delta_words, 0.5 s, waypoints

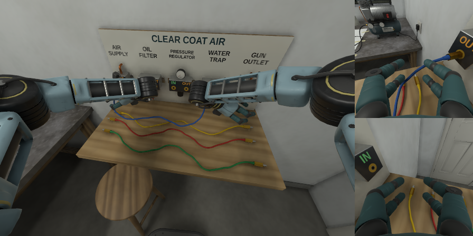R 268 350 382, 88 46 9, 11 -1 -99, 37, tips 19 -26 131, 19 27 131, -19 27 131, -19 -27 131. L -282 351 471, -81 47 35, 41 1 91, 37, tips 19 27 131, 19 -26 131, -19 -27 131, -19 27 131. Base. Head 4 45. Camera 460, 0 71 71, 100 0 0

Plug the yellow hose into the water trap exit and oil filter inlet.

R right 27 down 55 away 14 tipaway 1 cw 15 tipright 7 close 1t500500500i500500500m500500500r500500500 L right 8 down 53 away 12 tipaway 3 ccw 14 tipleft 6 close 1t500500500i500500500m500499500r500501500 B500500500
